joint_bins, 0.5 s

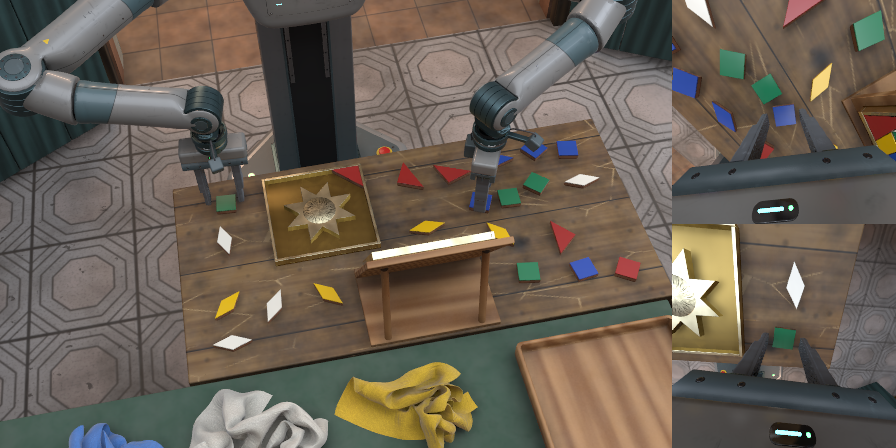R joints 85 54 -99 132 -101 82 -97, 443 -250 37, 0 0 -100, -8 -100 0, 57. L joints 86 51 -98 112 -97 81 -54, 554 273 37, 0 0 -100, 90 -43 0, 57. Torso joints 663. Base. Camera 1609 -151 1471, -59 7 -81, 18 98 -5

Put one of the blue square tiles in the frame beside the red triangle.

128 128 128 128 128 128 128 113 128 127 128 128 128 128 129 113 128 128 128 128
